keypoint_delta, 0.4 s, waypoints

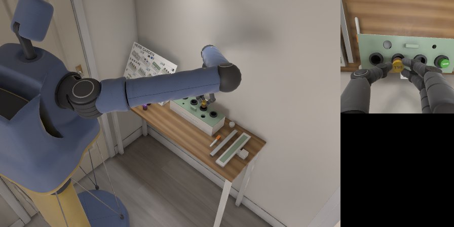R 219 1276 1341, 0 100 1, -71 -1 70, 21, tips 0 -23 176, 15 21 178, -15 20 178. Base. Camera 1441, 0 72 69, 100 0 0

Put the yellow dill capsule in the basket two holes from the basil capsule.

R500513503489499510510499489t500506498i500496499m500493498
